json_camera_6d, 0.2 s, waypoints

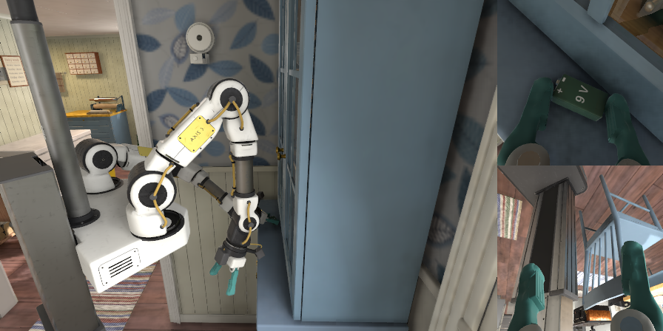R -73 321 754, -34 93 13, 60 33 -73, 72. L 99 232 1181, 74 30 61, 54 28 -79, 49. Camera 653, -3 -94 -35
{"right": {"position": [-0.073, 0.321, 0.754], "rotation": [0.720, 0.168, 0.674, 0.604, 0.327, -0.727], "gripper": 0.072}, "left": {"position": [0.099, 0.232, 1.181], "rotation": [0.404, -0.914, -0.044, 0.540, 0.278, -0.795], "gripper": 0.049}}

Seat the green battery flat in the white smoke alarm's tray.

{"right": {"position": [-0.074, 0.321, 0.754], "rotation": [0.720, 0.168, 0.674, 0.604, 0.327, -0.727], "gripper": 0.072}, "left": {"position": [0.099, 0.232, 1.181], "rotation": [0.403, -0.914, -0.044, 0.539, 0.276, -0.795], "gripper": 0.035}}
